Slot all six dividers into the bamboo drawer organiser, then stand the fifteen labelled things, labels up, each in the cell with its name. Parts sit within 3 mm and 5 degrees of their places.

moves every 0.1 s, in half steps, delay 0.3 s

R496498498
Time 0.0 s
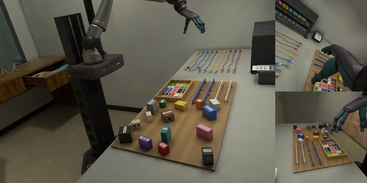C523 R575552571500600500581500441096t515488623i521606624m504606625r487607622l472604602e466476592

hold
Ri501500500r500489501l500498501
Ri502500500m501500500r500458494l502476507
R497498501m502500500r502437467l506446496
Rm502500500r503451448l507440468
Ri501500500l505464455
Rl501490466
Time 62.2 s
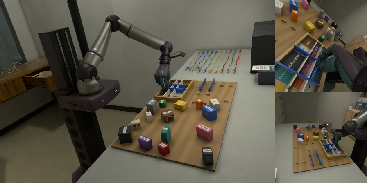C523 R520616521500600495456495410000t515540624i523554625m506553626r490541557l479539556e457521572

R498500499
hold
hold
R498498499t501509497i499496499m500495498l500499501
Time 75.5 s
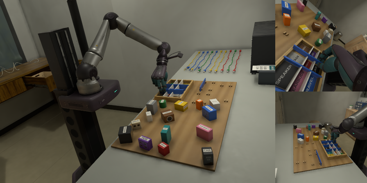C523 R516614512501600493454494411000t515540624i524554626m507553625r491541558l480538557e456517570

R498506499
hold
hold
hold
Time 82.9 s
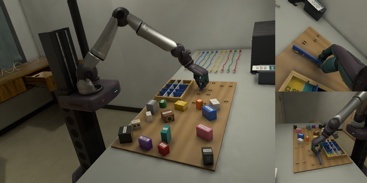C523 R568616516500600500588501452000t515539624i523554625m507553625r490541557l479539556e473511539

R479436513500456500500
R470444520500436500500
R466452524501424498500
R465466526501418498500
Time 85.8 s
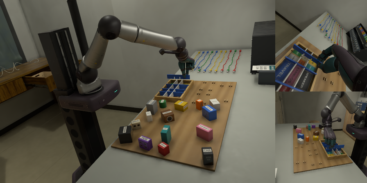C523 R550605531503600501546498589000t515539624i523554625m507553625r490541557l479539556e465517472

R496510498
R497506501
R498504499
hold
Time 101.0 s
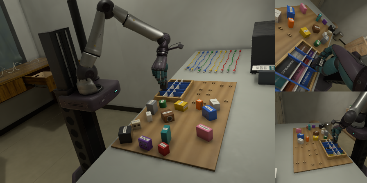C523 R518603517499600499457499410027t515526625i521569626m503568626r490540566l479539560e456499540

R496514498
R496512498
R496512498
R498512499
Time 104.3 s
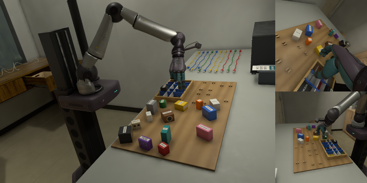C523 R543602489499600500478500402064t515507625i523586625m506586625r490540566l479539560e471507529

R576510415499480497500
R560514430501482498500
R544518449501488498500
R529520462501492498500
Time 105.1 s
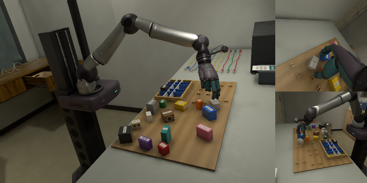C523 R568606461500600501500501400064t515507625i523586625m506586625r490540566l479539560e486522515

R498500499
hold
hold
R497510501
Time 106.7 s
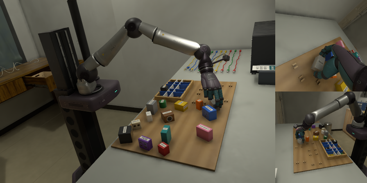C523 R568615461500600500502500400064t515507625i523586625m506586625r490540566l479539560e488526515

Rt502511500i498493500m498494500
Ri499494500m499495500
Rt501506500i499494500m500495500
Rt501507500i500494500m500494500
Rt501508499
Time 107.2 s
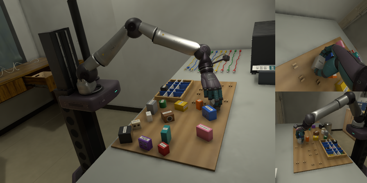C523 R568615461500600500502500400048t516516625i521579626m504579626r490540566l479539560e488526515

Rt500508499
R497500501t500509499i500495499
Rt499510499
hold
hold
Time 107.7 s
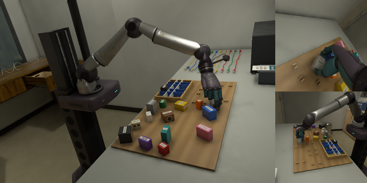C523 R568615461500600500502500400047t516516625i521578626m504577626r490540566l479539560e488526515

R498490499
R496478500
R490462509500494500500
R481450524500484500500
R464448548500468500500
R449452572500452500500e422408525
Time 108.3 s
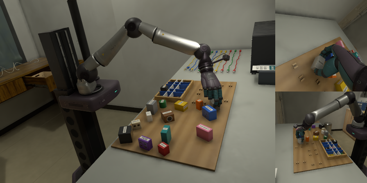C523 R568613461500600500502500400047t516516625i521578626m504577626r490540566l479539560e487524515

R432460593500436500500e402398525
R423466608500426500500e388400522
R415472616502420501500
R416476620502420501500
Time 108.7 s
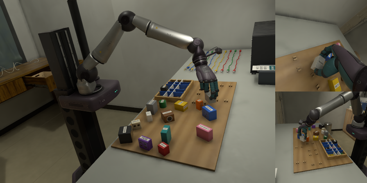C523 R561604472500600500526500404047t516516625i521578626m504577626r490540566l479539560e476510519

R419484613502424501500
R424492605502430501500
R436502588502440501500
R448510571503452499500
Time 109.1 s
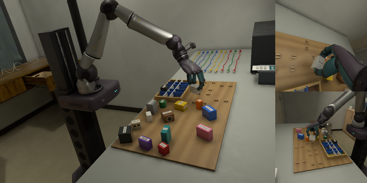C523 R547600491500600500566501425047t516516625i521578626m504577626r490540566l479539560e456496521

R463516551503464499500
R472518536502476501500
R482516521502486501500
R489512510500492500500
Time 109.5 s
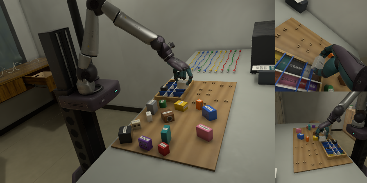C523 R539601503500600501585501447047t516516625i521578626m504577626r490540566l479539560e446492520

hold
hold
hold
hold
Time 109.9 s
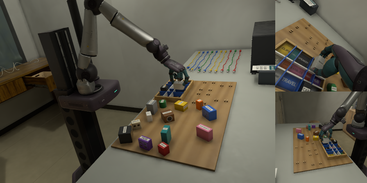C523 R536604507499600501589501455047t516516625i521578626m504577626r490540566l479539560e446491521

R496502498
R496504498497500501500
R496506498
R496508498497502501500
R496510498
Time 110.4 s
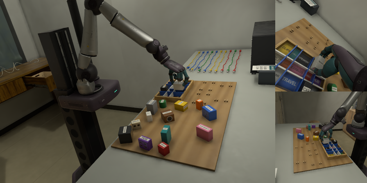C523 R536605507499600501589501455047t516516625i521578626m504577626r490540566l479539560e446491521

R496512498
R498512499
R498512499
R498512499
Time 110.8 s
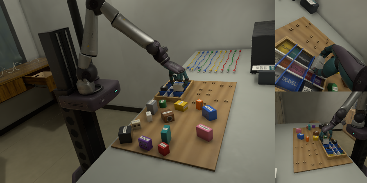C523 R536606507499600500589501454047t516516625i521578626m504577626r490540566l479539560e448492522

R497512501
R498510499
R498510499
R496510498
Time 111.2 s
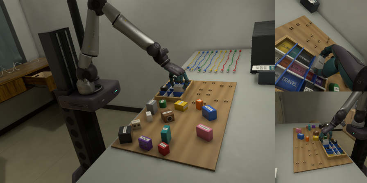C523 R536609507499600500589501454047t516516625i521578626m504577626r490540566l479539560e450493523

R496512500
R496512498
R498512499
R498508499
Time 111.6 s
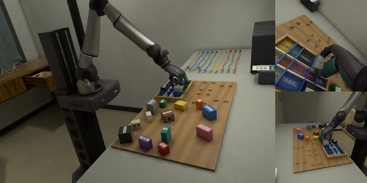C523 R536611507499600500589501454047t516516625i521578626m504577626r490540566l479539560e451494525

hold
hold
hold
R498498499t499502500i500498500m500498500
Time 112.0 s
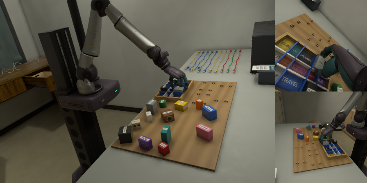C523 R536613507499600500589501455047t516516625i521578626m504577626r490540566l479539560e452494526

R498496499t499500500i500499500m500499500
R498492499t500498500i500502500m500502500
R498488499t500497500i500505500m500504500
R498482499t500495500i500507500m500506500
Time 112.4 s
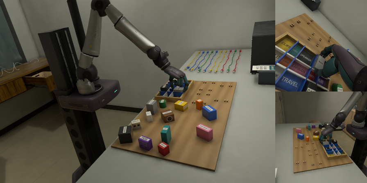C523 R536612507499600500589501454049t515514625i521578626m504578626r490540566l479539560e452494526

R497474497t500496499i501503500m502504499
R493466482500502500500t500498499i502500500
R483460458500504500500t500500499m502500499
R474464428500508500500
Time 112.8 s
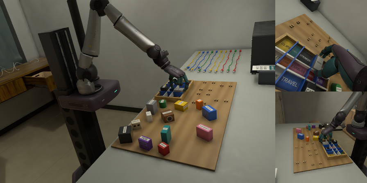C523 R536610507499600500589501454058t515510625i521584626m504583626r490540566l479539560e450493524

R466470403500512500500i501500500
R459478378500514500500
R453484362500516500500
R450490354500518500500
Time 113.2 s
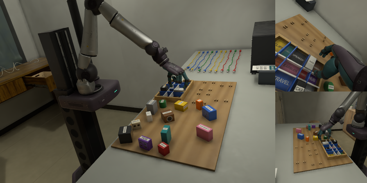C523 R533604497499600500587501451058t515510624i523583626m506583625r490540566l479539560e445491519

R448492352501518498500
R449492350501518498500
R447490349498518499500
R447490349498518499500
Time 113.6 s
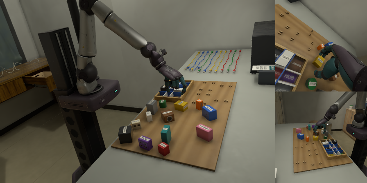C523 R525603474499600500582501443058t515510624i524583626m506583625r490540566l479539560e441490510

R447490349498518499500
R447492349500518500500
R447492349500518500500
R447494349501518498500
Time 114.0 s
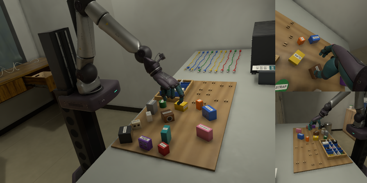C523 R517601448499600500576501435058t515510624i524583626m506583625r490540566l479539560e439491499

R448498352499518497500e478526419
R452506359499518497500
R456512374498516499500
R463518395500512500500
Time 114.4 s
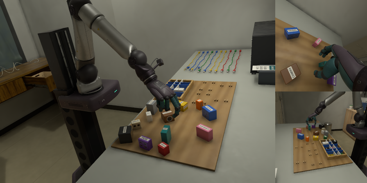C523 R509600423499600500568501427058t515510624i524583626m506583625r490540566l479539560e436494486

R469522415500510500500
R477524438
R485522459498506499500
R491518476
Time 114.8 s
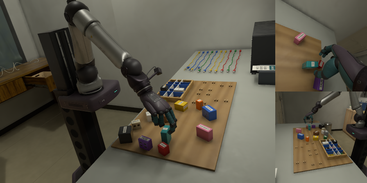C523 R503603403500600501562501422058t515510624i524583626m506583625r490540566l479539560e434499475

R494514489
R497508497
hold
hold
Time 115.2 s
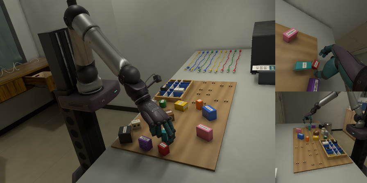C523 R501607398500600500560500420058t515510624i524583626m506583625r490540566l479539560e435502471

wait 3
R499498502
hold
hold
R499504502t500506500i500495500m500495500
R499510502500502500500
R498516504i500495500m500495500
R499518502t500501500i500499500m500499500
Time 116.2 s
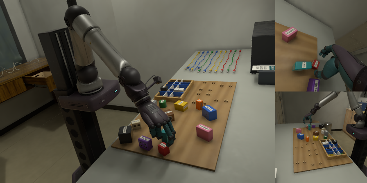C523 R501607398500600500560500420058t516510624i524583626m506583625r490540566l479539560e436502471

R499520502t500507499i500496499m500497499r500500499l500500499
R499524502t500502500i500498499m500498499r500500501l501500500
R499526502t500508499i499495499m500495499r500500499l500500498
R499524502t499498501i500501501m500500501r500500501l500500501
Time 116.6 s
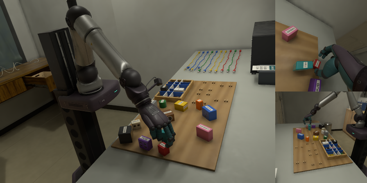C523 R501610398500600500560500420047t516516624i524577626m506578625r490540566l479539560e437503470

R497518501i500501501l500500501
R497510501
Rt500499500
hold
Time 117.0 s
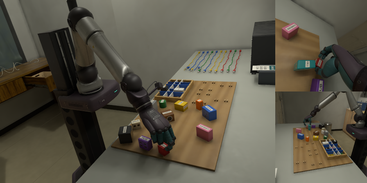C523 R502614398500600500560500420040t515520624i523575625m506575625r490540566l478539559e439505469

R500500500
hold
hold
hold
Rt501510500i498497500m498496501
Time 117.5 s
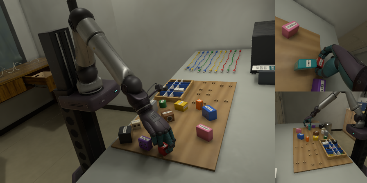C523 R501616398500600500560500420043t515518624i524575626m506576625r490540566l479539560e440505468

hold
Rt501510500i498497500m498496500
Ri499496501m499495500
Ri500496500m500495499
Rt500505499i500496500m500495499
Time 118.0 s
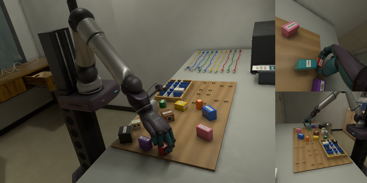C523 R502616398500600500560500420032t516526624i522573626m504573626r490540566l479539560e440505468

Rt501508498i500494499m501494499
Rt500509498
Rt500510498i500494499
Rt499511498
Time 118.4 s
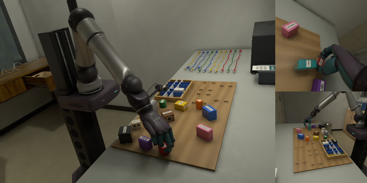C523 R502615398500600500560500420028t516528625i521571626m504570626r490540566l479539560e440505468

Rt499512498
hold
hold
hold
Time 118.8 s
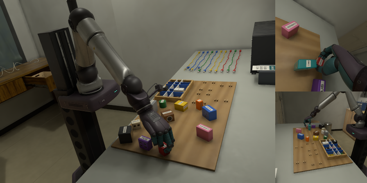C523 R501615398500600500560500420027t516528625i522570626m504569627r490540566l479539560e440505468

R499488502
R499476502
R498452504
R498430506500498500500
R501406513500494500500
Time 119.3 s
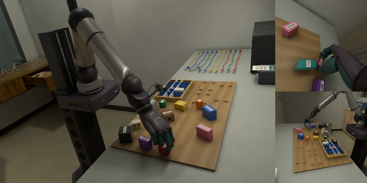C523 R502614398500600500560500420026t516529625i522570626m504570627r490540566l479539560e439504469

R503392528500486500500
R512408568501466498500
R522436612501442498500
R530468643501426498500
